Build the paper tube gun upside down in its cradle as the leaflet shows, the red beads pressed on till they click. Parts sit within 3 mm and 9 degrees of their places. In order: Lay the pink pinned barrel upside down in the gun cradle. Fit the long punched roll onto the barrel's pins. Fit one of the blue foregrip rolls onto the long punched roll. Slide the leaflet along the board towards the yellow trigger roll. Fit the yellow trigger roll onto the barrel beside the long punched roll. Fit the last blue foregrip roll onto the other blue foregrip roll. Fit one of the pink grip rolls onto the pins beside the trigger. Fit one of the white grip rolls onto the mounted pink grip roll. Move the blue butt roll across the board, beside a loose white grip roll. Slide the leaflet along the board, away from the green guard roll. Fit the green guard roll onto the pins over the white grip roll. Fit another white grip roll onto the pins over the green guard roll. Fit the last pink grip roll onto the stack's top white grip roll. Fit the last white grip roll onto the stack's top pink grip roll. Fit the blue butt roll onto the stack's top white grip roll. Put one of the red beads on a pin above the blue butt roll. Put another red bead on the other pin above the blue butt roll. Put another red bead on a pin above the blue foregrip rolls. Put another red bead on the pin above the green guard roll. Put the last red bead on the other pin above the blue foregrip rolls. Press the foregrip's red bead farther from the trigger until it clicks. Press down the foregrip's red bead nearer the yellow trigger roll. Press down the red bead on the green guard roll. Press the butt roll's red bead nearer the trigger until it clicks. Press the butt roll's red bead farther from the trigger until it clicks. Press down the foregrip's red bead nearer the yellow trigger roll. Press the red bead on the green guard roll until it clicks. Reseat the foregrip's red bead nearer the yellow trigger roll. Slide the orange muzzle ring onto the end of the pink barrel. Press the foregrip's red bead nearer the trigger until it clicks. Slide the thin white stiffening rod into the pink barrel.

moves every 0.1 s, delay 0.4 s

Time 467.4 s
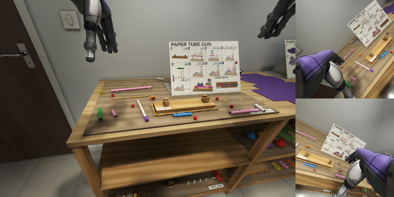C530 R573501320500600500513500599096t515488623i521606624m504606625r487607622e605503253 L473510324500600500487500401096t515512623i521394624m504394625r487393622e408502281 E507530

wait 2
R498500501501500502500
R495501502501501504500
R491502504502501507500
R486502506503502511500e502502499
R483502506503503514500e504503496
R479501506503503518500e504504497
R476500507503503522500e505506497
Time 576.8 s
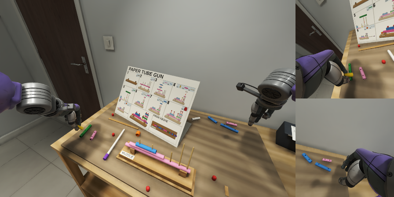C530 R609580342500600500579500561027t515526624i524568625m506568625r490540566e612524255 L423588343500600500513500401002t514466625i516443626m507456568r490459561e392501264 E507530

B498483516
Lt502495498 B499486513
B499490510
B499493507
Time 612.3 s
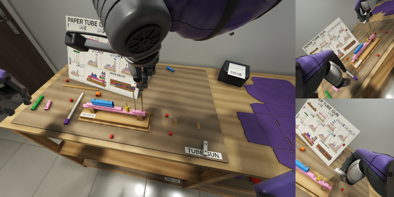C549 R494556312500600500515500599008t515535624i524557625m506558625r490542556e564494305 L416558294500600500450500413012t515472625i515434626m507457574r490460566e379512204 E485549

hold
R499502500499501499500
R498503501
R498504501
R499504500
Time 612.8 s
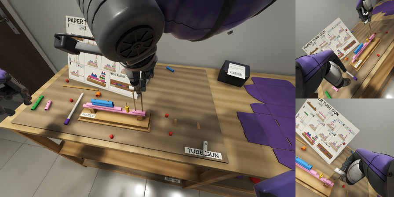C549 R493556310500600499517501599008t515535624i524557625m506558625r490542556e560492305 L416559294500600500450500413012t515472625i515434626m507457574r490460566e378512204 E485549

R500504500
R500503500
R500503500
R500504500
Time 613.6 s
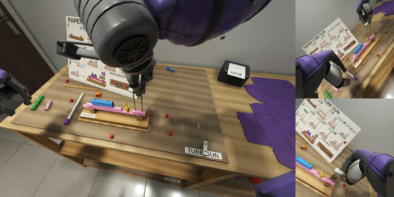C549 R493559310501600499518501598008t515535624i524557625m506558625r490542556e559493306 L416559294500600500450500413012t515472625i515434626m507457574r490460566e378512204 E485549

R500504500
hold
hold
hold
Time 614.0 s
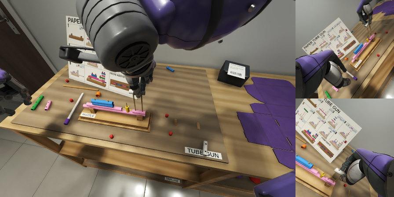C549 R493561310501600499518501598008t515535624i524557625m506558625r490542556e558494306 L416559294500600500450500413012t515472625i515434626m507457574r490460566e378512204 E485549

R500510500
R499520500
R499528500t502513496r499501500e492512506
R500531500
R501531499501500500500
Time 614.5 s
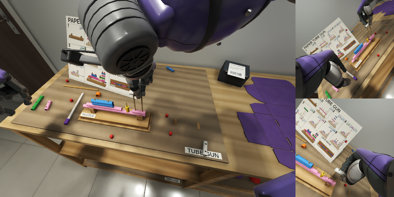C549 R493561310501600499518501598008t515535624i524557625m506558625r490542556e558495306 L416559294500600500450500413012t515472625i515434626m507457574r490460566e378512204 E485549

R500528499
R500523500
R500517500
R500510500
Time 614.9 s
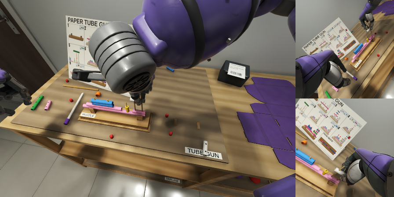C549 R493571310501600499518501598008t515535624i524558625m506558625r489543556e556499309 L416558294500600500450500413012t515472625i515434626m507457574r490460566e379512204 E485549

hold
hold
hold
Rt501506499i499496499m500497499
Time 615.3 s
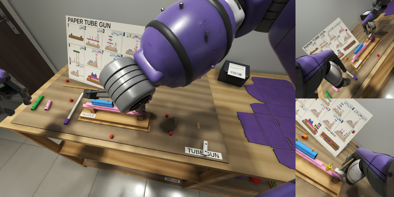C549 R493581310501600499518501598008t515534624i524558625m506558625r489543556e553506311 L416558294500600500450500413012t515472625i515434626m507457574r490460566e379512204 E485549

Rt499500500i500499500m500499500
Rt500499500i500501500m500501500
Rt500499500i500502500m500502500
Rt500499500i500503500m500503500
Rt500498500i500503500m500503500
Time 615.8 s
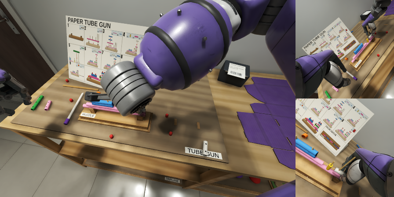C549 R493582310501600499518500598009t515534624i524558625m506558625r489543556e553506311 L416558294500600500450500413012t515472625i515434626m507457574r490460566e378512204 E485549

Rt500493500i500507500m500507500r500499504
Rt500495500i500507500r500499505
Rr501499505
Rm500502500r501499505
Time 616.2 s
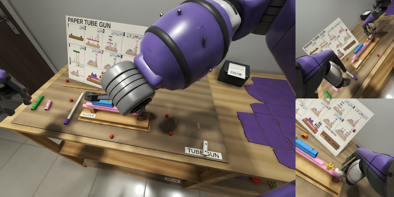C549 R493582310501600499518500598014t515532625i524560626m506560626r489543556e553506311 L416558294500600500450500413012t515472625i515434626m507457574r490460566e378512204 E485549

Rr500499504
Rr500499503
R503494500r500499502
R509484500500502500500e510488495
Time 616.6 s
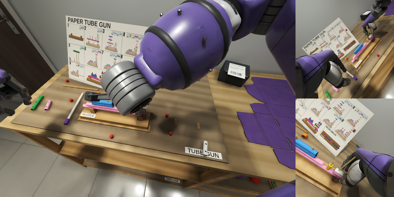C549 R493582310501600499518500598026t515526625i524567625m506567626r490542561e553506311 L416558294500600500450500413012t515472625i515434626m507457574r490460566e378512204 E485549

R521477500500506500500e522483492
R537477500500510500500e535486489
R550481500500513500500e547490486
R557483500500515500500
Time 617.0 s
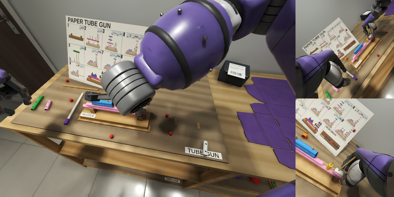C549 R493581310501600499518501598027t515526625i524568625m506568626r490540565e553506311 L416558294500600500450500413012t515472625i515434626m507457574r490460566e379512204 E485549

R555485506500518500500 L500500500
R548486518500522500500
R530489534500524499500
R507493549500525499500e491498504
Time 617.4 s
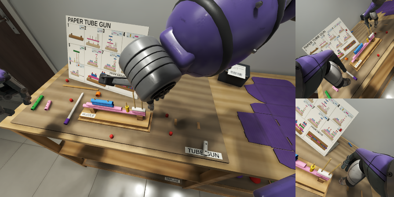C549 R507572310500600500530500595027t515526625i524568625m506568626r490540566e567500307 L416558294500600500450500413012t515472625i515434626m507457574r490460566e379512204 E485549

R491498559500522499500e473498513
R488500563501518499500e470502515
R496502563501512499500e478506512
R505502562501507500500e487507508
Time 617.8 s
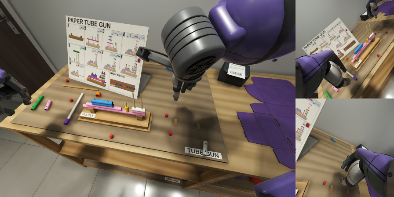C549 R525566317499600500556501583027t515526625i524568625m506568626r490540566e584501300 L416558294500600500450500413012t515472625i515434626m507457574r490460566e378512204 E485549

R514503559501504500500e492508506
R519503559e495510505
R522504560e492510506
R523504560e489511507
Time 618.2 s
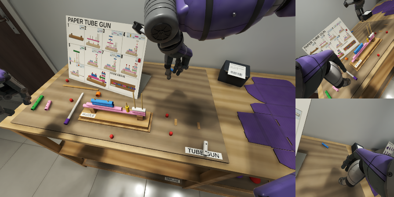C549 R523566345500600499576500565027t515526625i524568625m506568626r490540566e573503306 L416558294500600500450500413012t515472625i515434626m507457574r490460566e379512204 E485549

R521506558e484515509
R518513557e477519510
R510525548
R500537535
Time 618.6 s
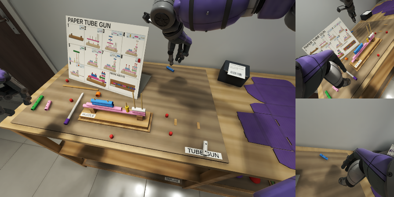C549 R530567366500600499578501562027t515526625i524568625m506568626r490540566e571506308 L416558294499600500450500413012t515472625i515434626m507457574r490460566e378512204 E485549

R493545522
R490541513
R492535509
R496528507501499500500
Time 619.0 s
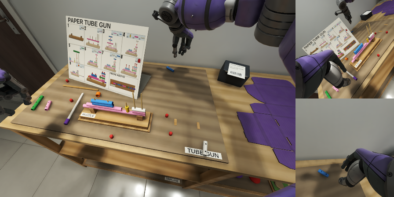C549 R537572388500600499578501562027t515526625i524568626m506568626r490540566e561513312 L416558294499600500451500413012t515472625i515434626m507457574r490460566e378512204 E485549

R499519505
R500509503
R500502501
hold
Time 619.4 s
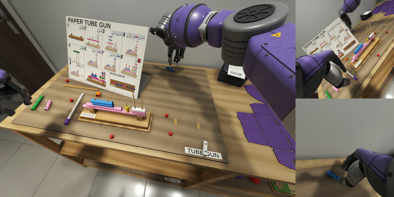C549 R535589395500600499578500563027t515526625i524568626m506568626r490540566e551525314 L416559294500600500450500413012t515472625i515434626m507457574r490460566e378512204 E485549

hold
R500501500
R500503500
R500505500
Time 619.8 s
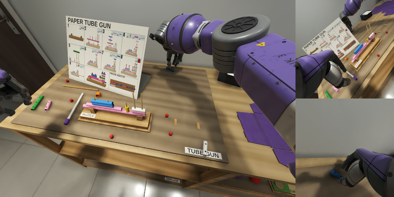C549 R534594396500600500578500563027t515526625i524568626m506568626r490540566e549529315 L416559294500600500450500413012t515472625i515434626m507457574r490460566e378512204 E485549

R500506500
R500506500
R500506500
R500506500
R501506500
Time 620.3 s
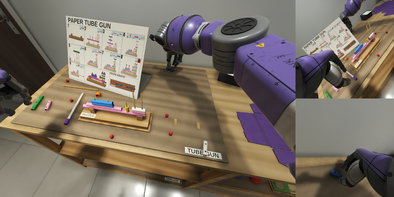C549 R534595396500600500578500563027t515526625i524568626m506568626r490540566e549530315 L416559294500600500450500413012t515472625i515434626m507457574r490460566e378512204 E485549

R500505500
R500505500
R500505500
R500505500
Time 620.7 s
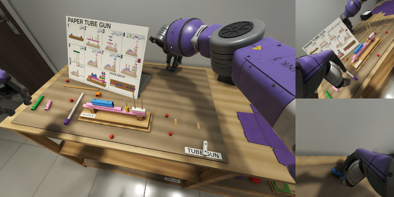C549 R534597396500600500578500563027t515526625i524568626m506568626r490540566e548531314 L416559294500600500450500413012t515472625i515434626m507457574r490460566e378512204 E485549

R500504500
hold
R500501500
hold
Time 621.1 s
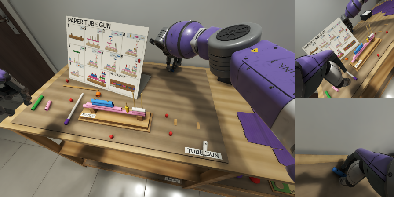C549 R535599396500600500578500563027t515526625i524568626m506568626r490540566e548533314 L416559294500600500450500413012t515472625i515434626m507457574r490460566e378512204 E485549

hold
R500501500t500507500i500495500m500494500
hold
Ri500494500m500494500
Rt500507500i500494500m500494500
Ri500494500m500494500
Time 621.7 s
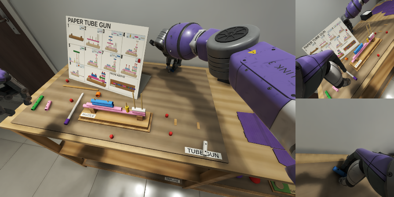C549 R535601396500600500578500563027t515526625i524568626m506568626r490540566e547533314 L416559294500600500450500413012t515472625i515434626m507457574r490460566e378512204 E485549

Rt500507499i500494499m500494499
Rt501506498i499498499m500498499
R501500500t501512496i499497498m499497497r500500498
R503492495500496500500t502516494i499495498m499495497r500500497e517484500
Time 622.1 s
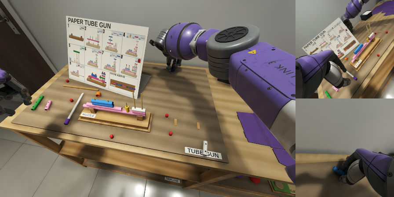C549 R535601397500600500578500563014t515532625i524561626m506560626r490540566e547533314 L416559294500600500450500413012t515472625i515434626m507457574r490460566e379512205 E485549

R505483488500491500500t501515495i499493498m499493497r500500497
R511483478500484500500r500500497
R513489469500478500500r500500497
R516494463500473500500r500500497
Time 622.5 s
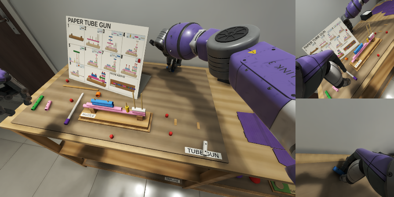C549 R535601396500600500578500563010t515534625i524559625m506559626r490540565e548533314 L416559294500600500450500413012t515472625i515434626m507457574r490460566e378512204 E485549

R516495461499471501500
R517497458499470501500r500501497
R517498458499470500500
R516497459500470500500
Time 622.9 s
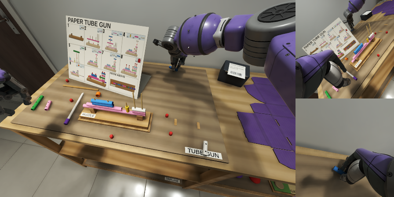C549 R538595388500600501563499578008t515536624i524559626m506559625r490540561e567522312 L416558294500600500450500413012t515472625i515434626m507457574r490460566e378512204 E485549

R516496460500470500500r500501499
R518497459499469500500
R517498459499469500500
R516497460499470501500t501513496r500501499
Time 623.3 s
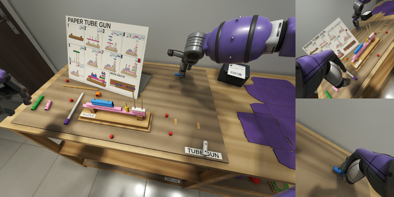C549 R545593372500600500526500597008t515536624i524559626m506559625r490541558e592519300 L416558294500600500450500413012t515472625i515434626m507457574r490460566e378512204 E485549

R516497461500471500500
R514498463500470500500
R509499465499470500500
R504500468499470500500
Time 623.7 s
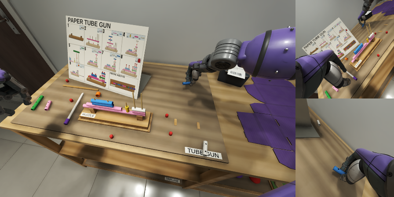C549 R552592355500600501483500599008t515536624i524559626m506559625r490542557e611523283 L416558294500600500450500413012t515472625i515434626m507457574r490460566e378512204 E485549

R500500470499470500500
R496501472499470500500
R493502474499470500500
R490503476499469500500
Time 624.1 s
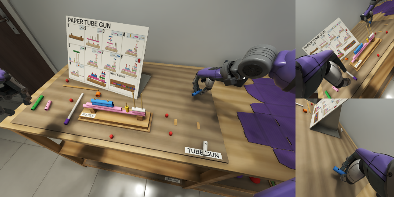C549 R557591339500600501444499583008t514535625i524559626m506559625r490543556e620529265 L416558294500600500450500413012t515472625i515434626m507457574r490460566e378512204 E485549

R488503477500469500500
R486503478500470500500
R485503478500470500500
R485503478499470500500
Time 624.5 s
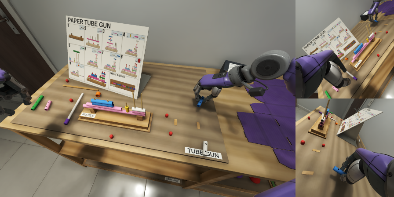C549 R556591327500600501415500553008t514535625i524559626m506559625r490543556e622531259 L416558294500600500450500413012t515472625i515434626m507457574r490460566e378512204 E485549

R485503479499470500500
R484504479500470500500
R484504478500470500500
R485503479500471500500i498492497m500493497
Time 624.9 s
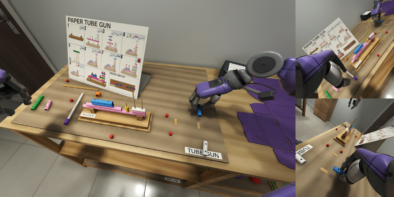C549 R550592318500600501401500512008t514535625i524559626m506559625r490543556e621530263 L416558294500600500450500413012t515472625i515434626m507457574r490460566e378512204 E485549

R486503480500472500500e488492524
R488503483500476500500
R489502485500479500500
R491502488499483500500
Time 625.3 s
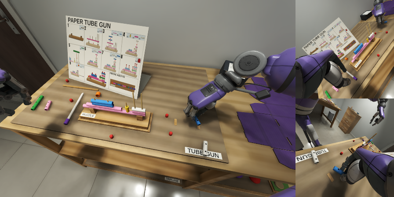C549 R544594309500600501405500470008t514535625i524559626m506559625r490543556e618528271 L416558294500600500450500413012t515472625i515434626m507457574r490460566e378512204 E485549

R493501491499487500500
R497501494500493500500
R499500498500498500500
hold
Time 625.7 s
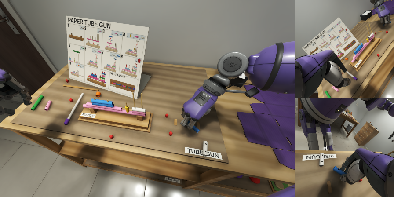C549 R539595302500600501421500438008t514535625i523558625m506558625r490543556e613525279 L416559294500600500450500413012t515472625i515434626m507457574r490460566e379512204 E485549

hold
hold
R500502500
R500505500
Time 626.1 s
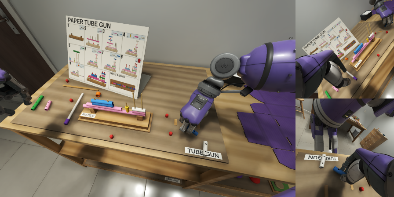C549 R537595299500600500429500429008t514535625i523558625m506558625r490543556e611525283 L416559294500600500450500413012t515472625i515434626m507457574r490460566e378512204 E485549

R501506500
R501506500
R501506500
R500506500500500499500
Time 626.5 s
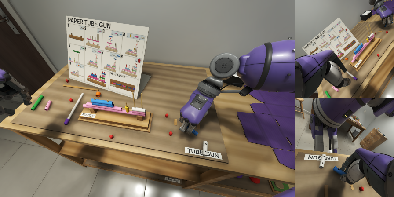C549 R537596299500600500429500429008t514535625i523558625m506558625r490543556e611525283 L416559294500600500450500413012t515472625i515434626m507457574r490460566e378512204 E485549

R500505500
R500504500
R500504500
R500504500
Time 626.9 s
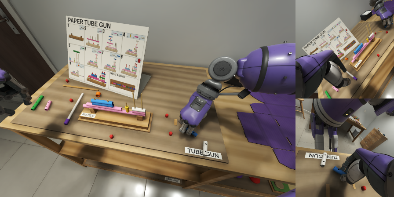C549 R537598299500600500429500430008t514535625i523558625m506558625r490543556e610526283 L416558294500600500450500413012t515472625i515434626m507457574r490460566e378512204 E485549

hold
hold
hold
Rt501507498i499496499m500496498
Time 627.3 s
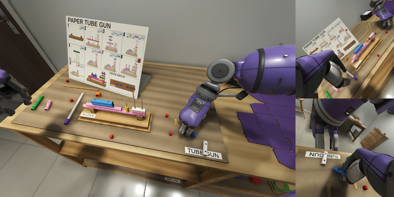C549 R537600299501600500429500429008t514535625i523558625m506558625r490543556e610526284 L416558294500600500450500413012t515472625i515434626m507457574r490460566e378512204 E485549

Rt500501500i500499500m500499500
Rt500499500i500501500m500501500
Rt500499500i500502500m500502500
Rt500499500i500502500m500502500
Rt500498500i500503500m500503500
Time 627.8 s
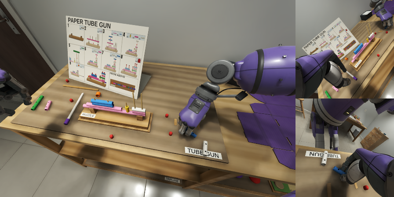C549 R537600299501600500429500429009t514535625i523558625m506558625r490543556e610526284 L416559294500600500450500413012t515472625i515434626m507457574r490460566e378512204 E485549

Rt501493500i500507500m500507500r500499503
Rr500499505
Rr500499505
Rr500499505
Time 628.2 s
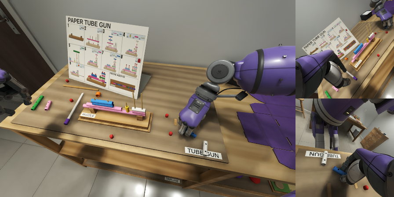C549 R537600299500600500429500429013t514532625i523561626m506561626r490543556e610526284 L416559294500600500450500413012t515472625i515434626m507457574r490460566e378512204 E485549

Rr500499505
hold
hold
hold
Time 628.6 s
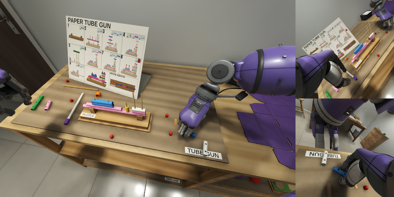C549 R537600299500600500429500429026t515526625i523567626m506567626r490542561e610526284 L416559294500600500450500413012t515472625i515434626m507457574r490460566e378512204 E485549

R500495501500502500500
R501485503500505499500
R502478505500511497500
R503476508499518495500e508493490
R503478511499524494500e508494489
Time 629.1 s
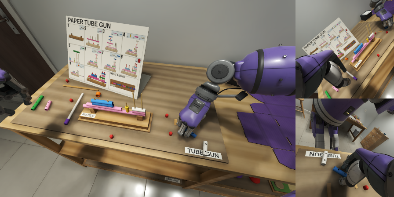C549 R537600299500600500429500429027t515526625i523568626m506568626r490541565e610526284 L416559294500600500450500413012t515472625i515434626m507457574r490460566e378512204 E485549

R503479513498527493500e507495488
R504480513497528493500e506497490
R504481514496529493500e503496492
R504482514495529493500
